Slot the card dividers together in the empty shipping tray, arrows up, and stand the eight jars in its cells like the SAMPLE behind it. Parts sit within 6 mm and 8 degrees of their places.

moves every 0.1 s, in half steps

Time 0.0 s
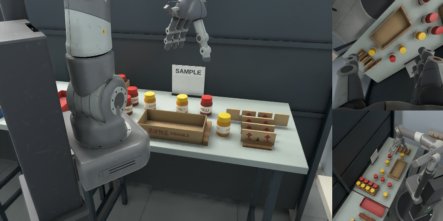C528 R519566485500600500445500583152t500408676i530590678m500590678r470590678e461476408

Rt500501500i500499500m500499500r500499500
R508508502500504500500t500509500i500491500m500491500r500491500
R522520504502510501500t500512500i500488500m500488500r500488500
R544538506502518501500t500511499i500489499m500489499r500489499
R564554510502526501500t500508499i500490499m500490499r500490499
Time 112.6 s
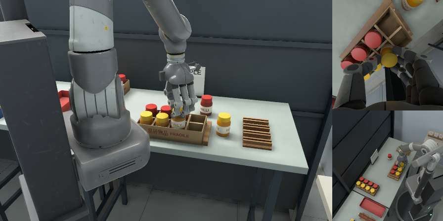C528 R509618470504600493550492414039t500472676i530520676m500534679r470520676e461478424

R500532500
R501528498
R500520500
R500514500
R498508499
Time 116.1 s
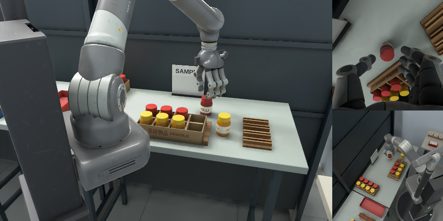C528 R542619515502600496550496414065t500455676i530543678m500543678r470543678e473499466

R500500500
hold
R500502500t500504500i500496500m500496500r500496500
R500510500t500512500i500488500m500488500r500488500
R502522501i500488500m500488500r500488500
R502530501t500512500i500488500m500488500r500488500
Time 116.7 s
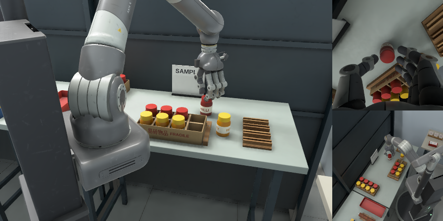C528 R542622515502600496550496414046t500464676i530533678m500533678r470533678e474500467

R499530502t500512500i500488500m500488500r500488500
R499522502t500502500i500499500m500499500r500499500
R498516499t500506498i500499499m500495498r500499499
R499512497t500510496i500498498m500491497r500498498
Rt500513496i500495498m500490497r500495498
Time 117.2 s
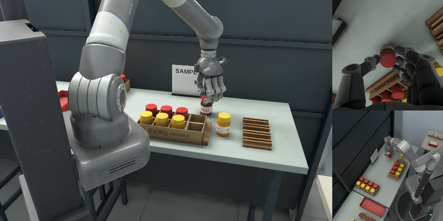C528 R542627516502600497550496414040t500469675i530526677m500533678r470526677e475502469

R501504498t500513497i500494499m500488498r500494499
Rt500512497
Rm500486497
R501500498t500512497i500498500m500484497r500498500
R501484498
R500462496
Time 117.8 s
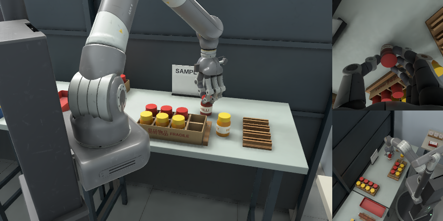C528 R542625516502600496550496414040t500471675i530521676m500534679r470520676e474502468

R494430486i500499500m500482496r500499500
R487412471
R478422445
R469444422496500500500
R465470409
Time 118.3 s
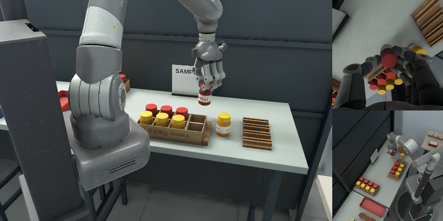C528 R537607504503600496550495414039t500472675i530520676m500534679r470520676e468489453

R462492405496500498500
R467506414495500497500
R473510428
R483514454
R490512475
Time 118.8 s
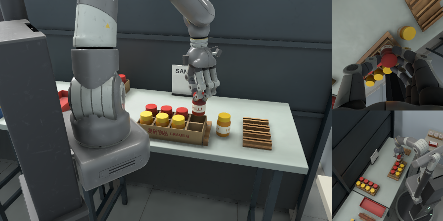C528 R529608483504600494550493414039t500472675i530520676m500534679r470520676e464481437

R496510489
R499508497
hold
hold
hold
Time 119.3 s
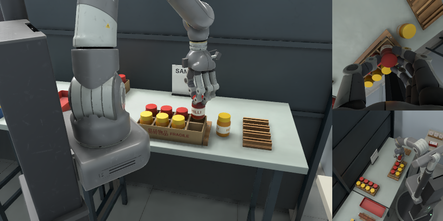C528 R529610482504600493550492414039t500471675i530520676m500534679r470520676e464481437

R502504501497500501500i500499500m500481495r500499500
R502510501
R501512503
R500514500
R500520500
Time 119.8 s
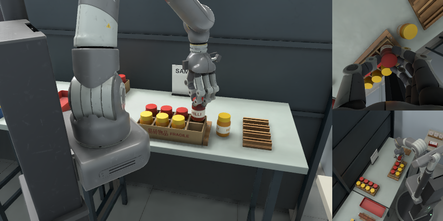C528 R529613482504600492550491414039t500471675i530519676m500534679r470519676e465483440

R500526500
R500532500
R499534497e500514531
R500532500500500500500e501514530
R499528502
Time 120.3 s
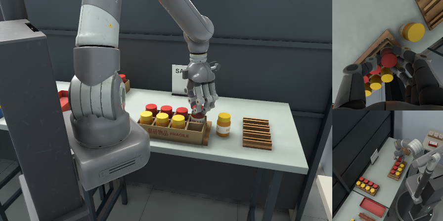C528 R529622482504600492550491414039t500471675i530519676m500534679r470519676e466486448

R501520498
R499512497
R498508499
R500504500
hold
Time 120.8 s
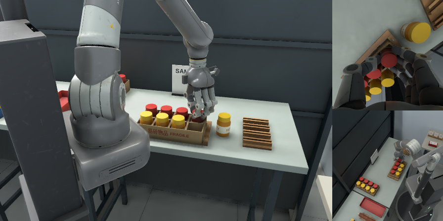C528 R529625482504600492550491414039t500472675i530519676m500534679r470519676e467487450

hold
Rt500509498m500485496
Rt500503499m500495499
Rt500499500i500501500m500501500r500501500
R500496500t500498500i500502500m500502500r500502500
R500480500t500497500i500504500m500503500r500504500
R503464499t500496500i500505500m500504500r500505500
R516456495t500488500i500517501m500510499r500518501
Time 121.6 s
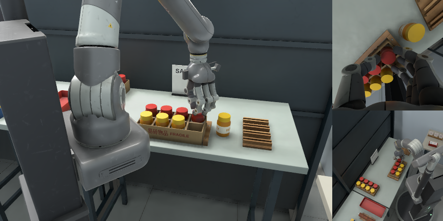C528 R530620482504600492550491414048t500467676i530523676m500539679r470523676e466486447

R537460489t500486501i500520502r500520502
R567474482504500502500t500489500i500517501m500504499r500517501
R588488475505500503500i500510501m500499499r500509501
R584502475505500503500t500497500r500504500
R568510480505498503500
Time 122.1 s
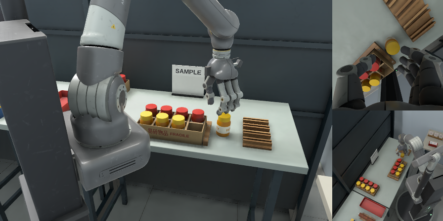C528 R547615477502600495550495414065t500455676i530542678m500544678r470542678e474487447

R542514487
R523514494
R509510500
R502508501
hold
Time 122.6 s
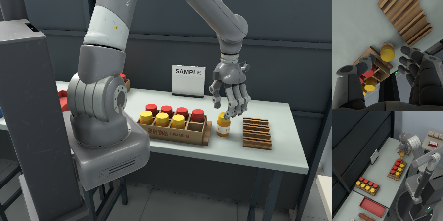C528 R553619475501600497551496414065t500455676i530543678m500544678r470543678e479489450

hold
hold
R498510499t500509500i500491500m500492500r500492500
R498524499t500512500i500488500m500488500r500488500
R500530500t500512500i500488500m500488500r500488500
R500528500501502498500t500512500i500487500m500488500r500488500
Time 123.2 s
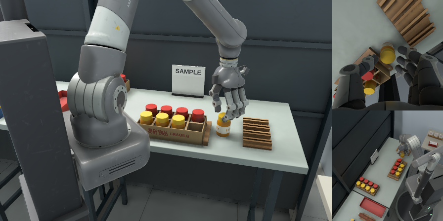C528 R553623475501600497551496414047t500464676i530533678m500534678r470533678e481491452

R501522498i500494500m500493500r500493500
R498514499t500503499i500499500m500499500r500500499
R499510497t500507497i500500498m500496498r500500499
R501508498t500512496i500497498m500493498r500498499
Rt500512496i500496498m500492498
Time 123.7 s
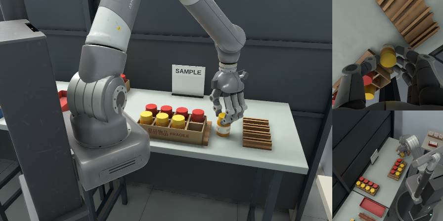C528 R553627475502600497550496414040t500470675i530527677m500533678r470528677e482492453

Rt500512497i500495499m500489498r500495499
Rm500487497r500496499
R498500499i500497500
R498484499t500511497i500498500m500486497r500498500
R499464497m500485497r500498500
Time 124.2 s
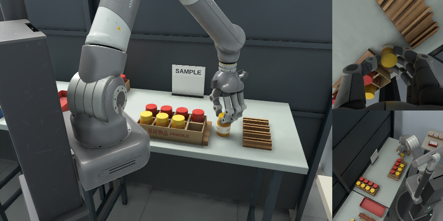C528 R553625475502600497550496414039t500471675i530521676m500534678r470523676e481492452

R495436497
R487416496
R470412492497500501500
R452422485
R430448479496500498500
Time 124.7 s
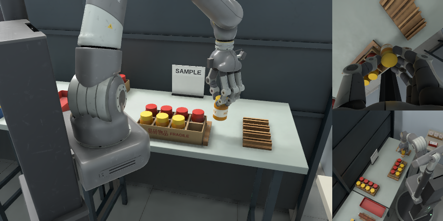C528 R547605473502600496550496414039t500472675i530521676m500535679r470521676e471482438

R415472473496500498500
R414490475496500500500i500499500m500483496r500499500
R426504479496500500500
R447520485496500500500
R467532490
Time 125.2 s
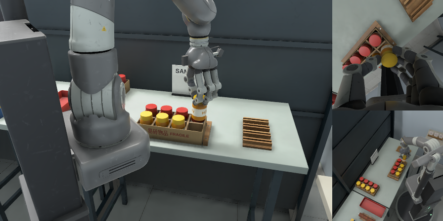C528 R527604467505600494550492414039t500472675i530520676m500535679r470521676e464477418

R485532495
R496522498
R500512500
R498506499
R500502500
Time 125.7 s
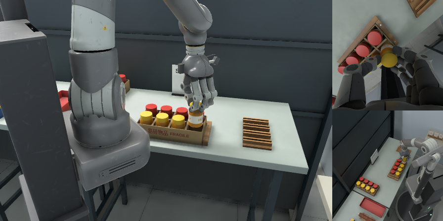C528 R525610466504600493550492414039t500472675i530520676m500535679r470521676e464477422

hold
hold
hold
R500506500
R500512500
R498514499
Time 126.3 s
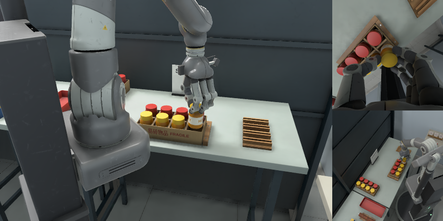C528 R525611467504600493550492414039t500472675i530520676m500535679r470521676e464478424

R498514499
R501520498
R500526500
R500532500
R500534500
